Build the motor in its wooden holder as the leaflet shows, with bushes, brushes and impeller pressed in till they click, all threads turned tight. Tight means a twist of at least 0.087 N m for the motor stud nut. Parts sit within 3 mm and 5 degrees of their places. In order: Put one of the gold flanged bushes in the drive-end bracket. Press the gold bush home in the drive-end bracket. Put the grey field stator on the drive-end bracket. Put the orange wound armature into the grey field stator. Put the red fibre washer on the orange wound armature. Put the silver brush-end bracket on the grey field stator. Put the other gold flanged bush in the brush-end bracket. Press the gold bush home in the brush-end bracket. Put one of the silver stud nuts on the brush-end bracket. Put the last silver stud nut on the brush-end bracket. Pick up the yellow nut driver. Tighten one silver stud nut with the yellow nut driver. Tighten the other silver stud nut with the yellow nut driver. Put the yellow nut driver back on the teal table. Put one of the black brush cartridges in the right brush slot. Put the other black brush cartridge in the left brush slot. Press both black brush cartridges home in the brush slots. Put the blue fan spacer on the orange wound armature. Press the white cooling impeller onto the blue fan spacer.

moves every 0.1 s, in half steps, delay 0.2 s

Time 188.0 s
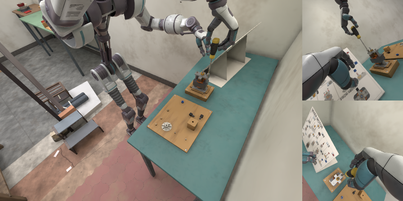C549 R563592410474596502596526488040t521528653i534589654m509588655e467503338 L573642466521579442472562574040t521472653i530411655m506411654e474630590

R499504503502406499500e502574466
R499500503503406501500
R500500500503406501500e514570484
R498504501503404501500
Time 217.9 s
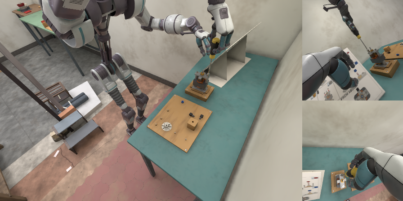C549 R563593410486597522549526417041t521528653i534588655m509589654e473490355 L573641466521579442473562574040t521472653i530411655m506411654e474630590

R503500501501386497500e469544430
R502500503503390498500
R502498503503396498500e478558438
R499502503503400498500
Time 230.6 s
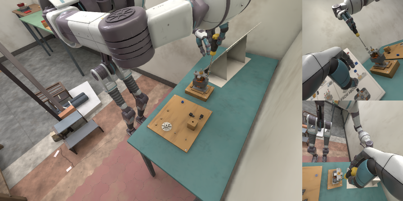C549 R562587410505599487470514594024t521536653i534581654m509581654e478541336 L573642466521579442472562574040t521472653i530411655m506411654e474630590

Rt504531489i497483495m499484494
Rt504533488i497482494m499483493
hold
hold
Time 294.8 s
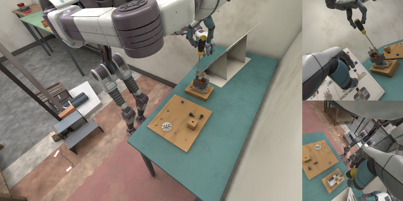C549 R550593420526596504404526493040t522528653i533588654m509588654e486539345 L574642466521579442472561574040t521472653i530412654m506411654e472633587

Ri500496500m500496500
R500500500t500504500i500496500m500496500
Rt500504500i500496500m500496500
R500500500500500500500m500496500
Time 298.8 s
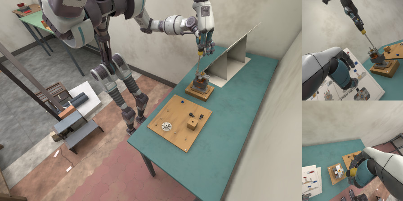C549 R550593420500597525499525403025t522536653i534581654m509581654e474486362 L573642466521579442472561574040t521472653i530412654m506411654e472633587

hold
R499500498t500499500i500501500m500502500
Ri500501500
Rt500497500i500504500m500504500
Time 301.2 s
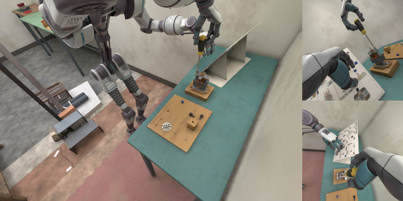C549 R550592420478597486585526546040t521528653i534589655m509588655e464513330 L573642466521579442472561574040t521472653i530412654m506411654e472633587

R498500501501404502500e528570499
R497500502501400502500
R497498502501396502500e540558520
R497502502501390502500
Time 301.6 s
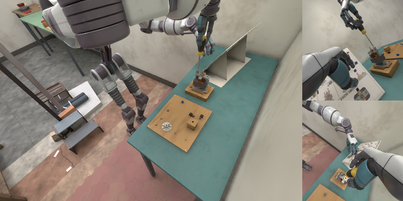C549 R550592420491597476538526589040t521528653i534589655m509588655e469527329 L573642466521579442472561574040t521472653i530412654m506411654e472633587

R498498501499386503500e550542540
R497500499499384503500e552532546
R497498499498382501500e548518548
R496500498498382501500e543510547
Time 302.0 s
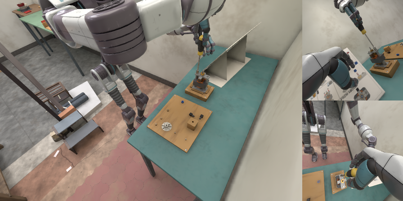C549 R550592419510597476465526590040t521528653i534589655m509588655e477537335 L573642466521579442472561574040t521472653i530412654m506411654e472633587

R497498499498382501500
R498498497498382501500e534498540
R500502496497382502500
R501498497496394500500t500504500i500498500m500498500e518488526
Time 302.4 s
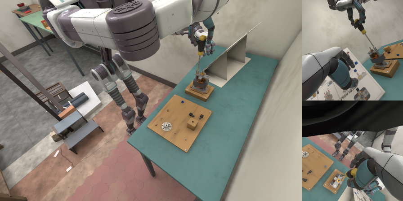C549 R550592420525596492410526535040t521528653i534589655m509588655e484539343 L573642466521579442472561574040t521472653i530412654m506411654e472633587

R500496500497434499500t500507500i500494500m500494500
R498498501497474499500i500491500m500491500
Rt500505500i500495500m501495500
Rt500500499i500495500m500501500
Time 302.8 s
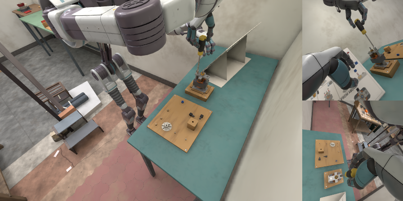C549 R550592420526596507406527478032t521532654i534585655m509584655e486538346 L574642466521579442472562574040t521472653i530412654m506411654e472633587

Rt501510497i499497499m500496498
Rt502524493i498490497m499489496
Rt503534489i497485495m499483494
R500500500500510500500t502527492i498488496m499486495e501490502
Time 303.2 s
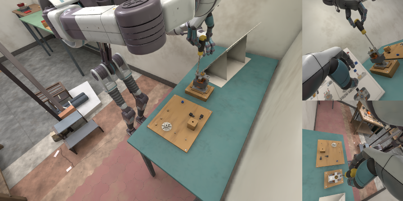C549 R550592420525597506406526477028t521533653i534581655m509582654e487538346 L573642466521579442472561574040t521472653i530412654m506411654e472633587

R501500502500550500500e494480494
R502500503500590500500t503528491i498487496m500485494
R502500503499612498500t504530490i498486496m500484494e481496477
R501500502499616498500t504533488i498484495m500482493e470494467
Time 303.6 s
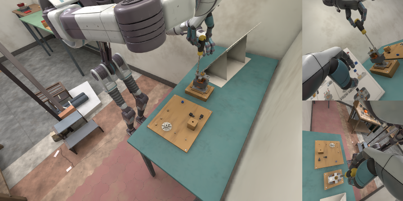C549 R550592420526597500403526498027t521535653i533581654m508582655e486536345 L573642466521579442472561574040t521472653i530412654m506411654e472633587

R503500501501618497500t504537486i498482494m499481492e464488461
R503500501502618499500
R504500500502618499500e456480454
R504500500501616497500t504536486
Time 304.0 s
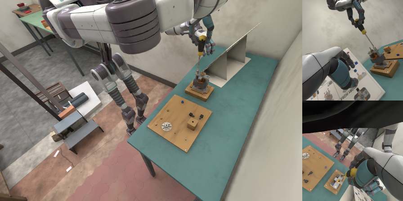C549 R550592420518597481432526569026t521535653i534581654m508582655e480534339 L573642466521579442472562574040t521472653i530412654m506411654e472633587

R503500498498614497500e451456462
R502500499499612498500t504535487i498483494e451444469
R503500498499606498500
R502500496499600498500e460430489
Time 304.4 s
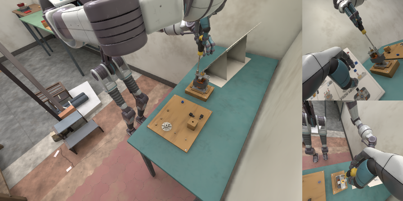C549 R550592420498596474503526596026t521535653i534581654m508582654e471526332 L574642466521579442472562574040t521472653i530412654m506411654e472633587

R501500494499596498500t503534488i497484495m500482493
R500500496499594498500e470412512
R499500498497594499500
R499500498497594499500e485408537
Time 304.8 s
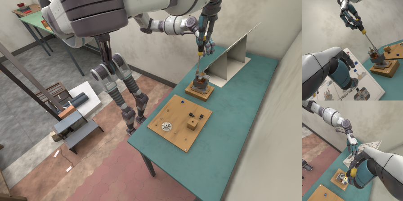C549 R550592420481597483570525566026t521535653i534581654m508582654e464512331 L573642466521579442472562574040t521472653i530412654m506411654e472633587

R499500498498594501500e492410547
R498500497498594501500
R498500497497596502500t505533488i498484495e506422564
R496500498498598504500
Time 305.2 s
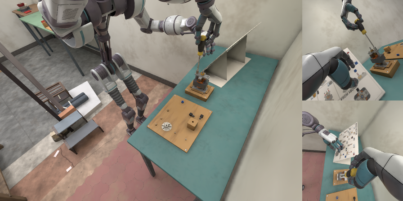C549 R550592420475597498596525510026t520535653i533581654m508583655e462495339 L574642466521579442472562574040t521472653i530412654m506411654e472633587

R496500498498604504500e517438574
R496500498498610504500e529478550
R494500499498614504500t506532489i498485495e539502541
R496500498499606503500
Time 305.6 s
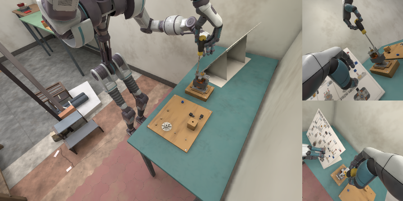C549 R550592419479597513584525452026t519535653i534580654m509583655e465484351 L573642466521579442472561574040t521472653i530412654m506411654e472633587

R496500498499568503500
R496500500499528506500t511531490i497487496m499480492
Rt513530490
Rt514530490i497489496
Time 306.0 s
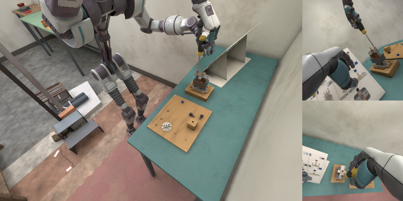C549 R550592419490597523543525413025t514536652i534578654m509584655e469484356 L574642466521579442472561574040t521472653i530412654m506411654e472633587

R498500501501502502500
Rt514529490
hold
Rt515530490m498480492
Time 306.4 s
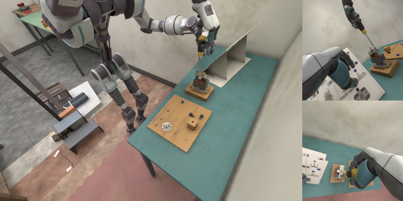C549 R550592420490597522543524413025t515535652i534578654m510584655e470484357 L574642466521579442472561574040t521472653i530412654m506411654e472633587

R497500499502532503500
R496500500502580503500e522490543
R497498502502584503500t515531490
R499498506499548503500
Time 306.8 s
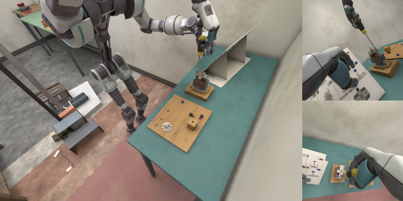C549 R550592419493597524531525408025t517535653i534578654m510584655e471483360 L573642466521579442472561574040t521472653i530412654m506411654e472633587

hold
hold
R499500498504502502500t515531489i498488496m498479491
hold
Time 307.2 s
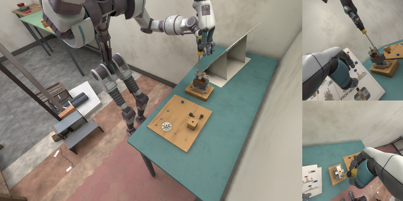C549 R550592420500597524502524403025t519535653i534579654m509584655e473482364 L574642466521579442472561574040t521472653i530412654m506411654e472633587

hold
R499500503501482502500t511532488i498486496
R501500502501464502500t508525492i498490497m499485494
R500500500503470501500t502509498i499496499m500495498
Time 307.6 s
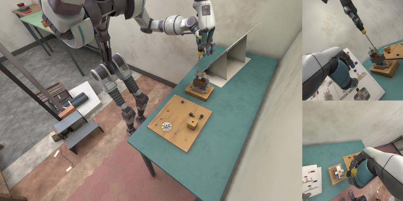C549 R550592420499597525506525403026t523535653i534579654m509583655e473483363 L574642466521579442472561574040t521472653i530412654m506411654e472633587

R499500498503488501500t497500500i500499500m501502501
R500500500503498501500t496499500i500499500m501503501
R501500502i499500500m501503501
Rt499500500i499501500m500503500
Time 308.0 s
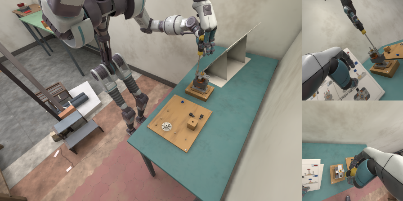C549 R550592420495597524519525405028t523533653i534581654m508582655e472484361 L573642466521579442472561574040t521472653i530412654m506411654e472633587

Rt500498500i500503500m500505500
Rt500493499i500507499m500507499
Ri500508500m500505500
Rt500497500i500504501m500501500
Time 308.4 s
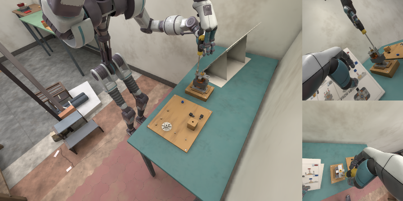C549 R550592420495597525519526405035t522530653i534584654m509588655e472484361 L573642466521579442472561574040t521472653i530412654m506411654e472633587

R500500500498496501500m500498500
R502502503495472508500i500499500e503498505
R505504504489446513500
R506506506486430516500
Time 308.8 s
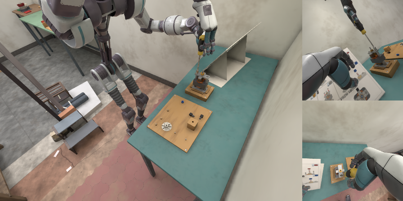C549 R550592420491597523525525407041t522527653i534588655m509589655e472484361 L573642466521579442472561574040t521472653i530412654m506411654e472633587

R506508506483428515500e511508507
R504506507481428511500e507500512
R501504509480428510500e504494514
R496506509479428508500e501494509
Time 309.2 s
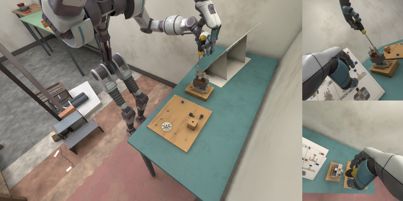C549 R550593420475597506561521423041t522527653i534588654m509588655e475485363 L574642466521579442472561574040t521472653i530412654m506411654e472633587

R498504508479428504500e497490507
R497508507478428502500
R494508506478428499500e495508484
R491510505479430496500e493524462
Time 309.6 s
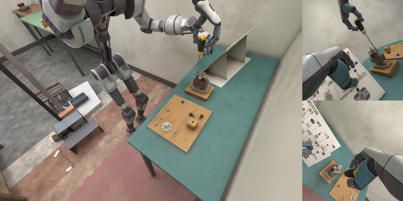C549 R550594421474594477590515460040t522527653i534588654m509588655e475483365 L573642466521579442472562574040t521472653i530412654m506411654e472633587

R490508504480430494500
R490508504480428491500
R488508503481428488500e470494467
R488510503483428487500e468518440
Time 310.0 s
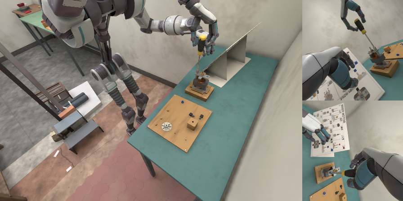C549 R550595421494588453599510507040t522527653i534588654m509588655e472486358 L574642466521579442472562574040t521472653i530412654m506411654e472633587

R487508498483428484500e465546416
R490510495487430482500e458550408
R489510490490430480500e446542411
R489510490492428479500e438544414
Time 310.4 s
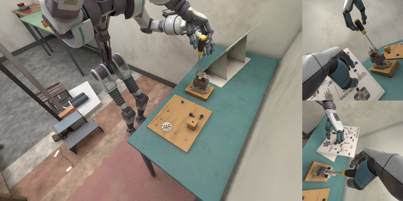C549 R549597421528580447584506554040t522527653i534588654m509588655e465492345 L573642466521579442472562574040t521472653i530412654m506411654e472633587

R488512491495432480500t500502500i500499500m500498500e436554415
R494506494497456488500t500505500i500495500m500495500e456538443
R500504496t500508500i500492500m500491500e481516477
Rt500511500i500490500m500490500e497504495
